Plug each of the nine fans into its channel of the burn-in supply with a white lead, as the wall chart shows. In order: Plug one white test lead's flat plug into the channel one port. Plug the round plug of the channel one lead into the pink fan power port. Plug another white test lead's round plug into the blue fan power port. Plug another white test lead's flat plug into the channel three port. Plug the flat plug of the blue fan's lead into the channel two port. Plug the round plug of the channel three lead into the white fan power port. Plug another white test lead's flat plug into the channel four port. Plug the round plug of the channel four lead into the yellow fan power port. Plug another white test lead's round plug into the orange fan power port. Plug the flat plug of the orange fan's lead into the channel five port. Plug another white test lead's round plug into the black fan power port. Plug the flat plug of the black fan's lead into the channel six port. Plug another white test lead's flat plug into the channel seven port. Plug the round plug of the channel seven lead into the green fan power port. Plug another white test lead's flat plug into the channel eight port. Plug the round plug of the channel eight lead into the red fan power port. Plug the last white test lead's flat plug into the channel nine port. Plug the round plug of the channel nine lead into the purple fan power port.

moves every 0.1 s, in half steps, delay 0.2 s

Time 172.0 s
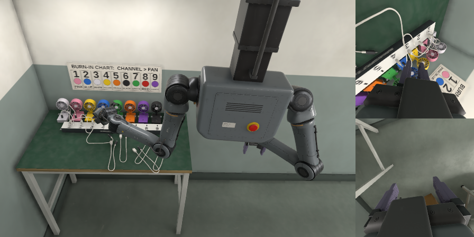C540 R631776509500600500600500494094e663718436 L391752546446564555435427521021e497729472

L510506498523486487500
L510504498523486487500
L508504498519488489500
L507502501514492491500
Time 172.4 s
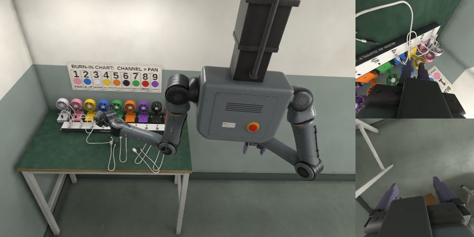C540 R631776509500600500600500494094e663718436 L393752545446558560427432500021e503729476

L504502500
L502500499502498499500
hold
hold
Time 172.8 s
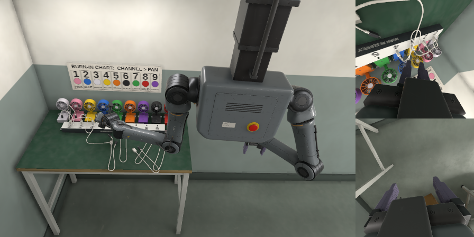C540 R631776509500600500600500494094e663718436 L395753545445556563423437488021e507729479

L498500501
Le507498523
Le514492553
Le518488567
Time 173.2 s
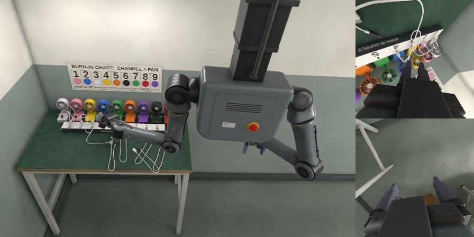C540 R631776509500600500600500494094e663718436 L395753545445555563423437488021e507729479

Le516484570
Le513482569
Le509478566
Le507476565
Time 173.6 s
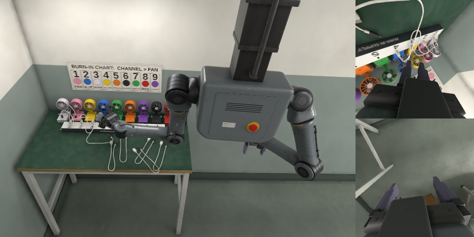C540 R631776509500600500600500494094e662718436 L395753545445555563423437488021e510726493

L502500499e506476559
L509504500505496496500e511482537
L515506499508490489500
L522512500513486485500
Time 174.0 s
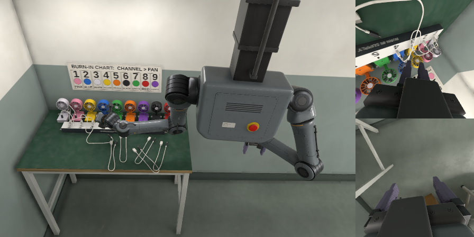C540 R631776510500600500600500494094e663718436 L395753545445555563423438487021e512721507

L527516501516482482500
L528520502517482481500
L525524501517482481500
L521528501518482482500
